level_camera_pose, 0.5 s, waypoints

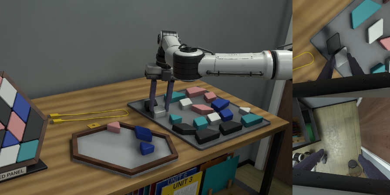R 968 466 1800, 0 100 0, 93 0 38, 128. L 123 660 1453, 0 100 0, 98 0 18, 46. Base. Camera 692, 4 39 92, 99 -11 0
R742617700500600500593500538128 L531665613500600500598500518046 B500500500

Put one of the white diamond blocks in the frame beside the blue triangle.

L530655610500600500598500518036
